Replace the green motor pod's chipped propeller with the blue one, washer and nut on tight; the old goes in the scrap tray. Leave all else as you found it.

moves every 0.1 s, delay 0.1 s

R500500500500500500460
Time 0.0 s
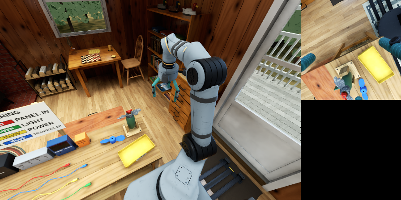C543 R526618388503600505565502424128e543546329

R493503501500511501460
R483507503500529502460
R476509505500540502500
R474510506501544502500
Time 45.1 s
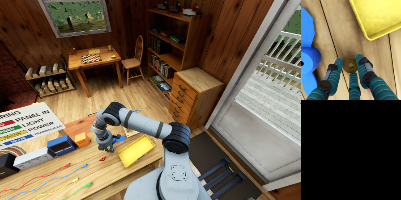C543 R428723350501600500581499442030e462603337

R501513502500500501500
R500509501
hold
hold
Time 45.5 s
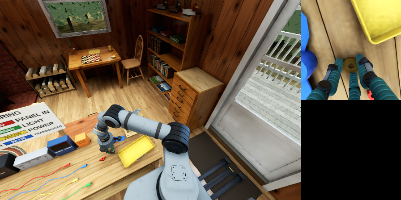C543 R427729350500600499581500442030e461608338

R499503501501500500536
hold
R500501501
R501497500
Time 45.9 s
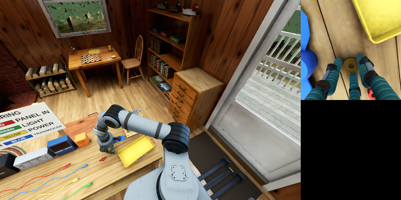C543 R427729350500600500582500442036e461608337

R501483500
R501466502
R504456505500502500500
R507451509500503500500
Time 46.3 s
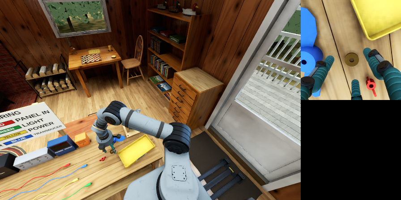C543 R428719350500600501581501442066e463601337

R510450514499504499500e520465505
R512451517499504499500e522468506
R513451519500505499500e522468505
R512451519500505499500e520471505
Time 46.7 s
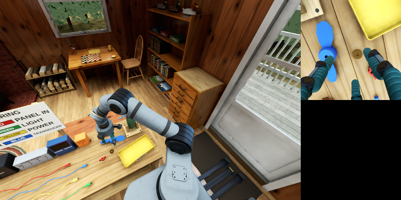C543 R432696357499600500578501437066e472585338

R513453518499506499500
R513452520500506499500
R516456523500505499500
R518460527500506499500
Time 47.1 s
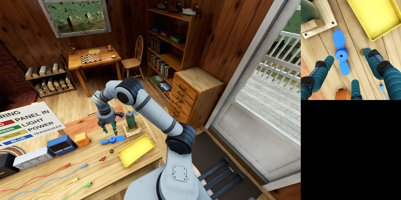C543 R437678364499600500573501431066e482572340

R522468534500506499500
R526477539500506499500
R529487543500506499500
R529495544500506500500
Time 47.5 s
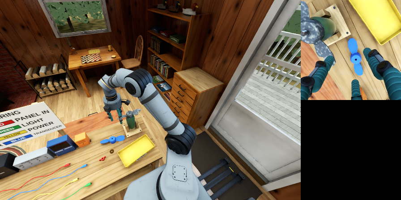C543 R448663380500600500565500424066e490566345

R529500544500505500500
R527504542500505499500
R519517529
R509529515501502500500
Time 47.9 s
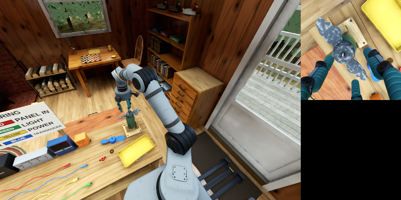C543 R460664398500600499559500420066e496569355

R503530505
R500523501501500500500
R500513500e500510502
hold
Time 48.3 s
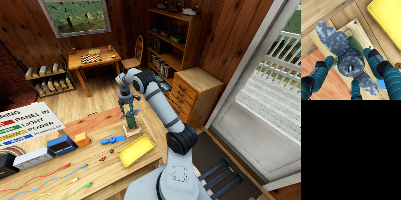C543 R462675401500600500559499419066e495575360

hold
hold
R499500499500500500480
hold
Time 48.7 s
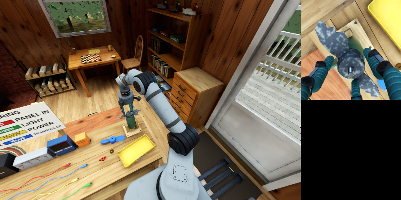C543 R462675401500600500559500419066e496576360

R500500500
hold
hold
R500498500
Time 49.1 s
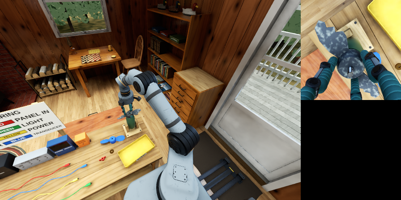C543 R462675400500600500559500419053e496576360

R500487500
R500474500500500500493
R500467500500500500504
R501467497
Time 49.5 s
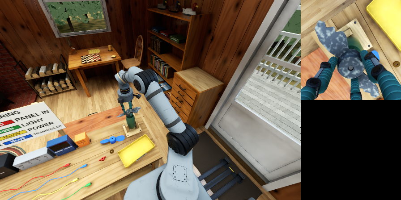C543 R462668400500600500559500419052e496573358

R504473484500499500500
R509481469500497500500
R514489458500496500500
R516498452499496499500
